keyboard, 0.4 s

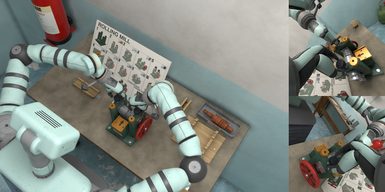R -42 1129 592, -1 100 0, -95 -1 32, 23, tips 13 14 104, 13 64 106, 5 37 62. L -125 1128 655, 1 100 0, -95 1 31, 24, tips 13 -14 105, 13 -65 106, 5 -36 62. Base. Camera 1335, -1 86 51, 100 1 0

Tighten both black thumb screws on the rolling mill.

R> x10 thumb 1 7 1 index 0 -9 1 L> x10 thumb 0 -6 0 index 1 10 0
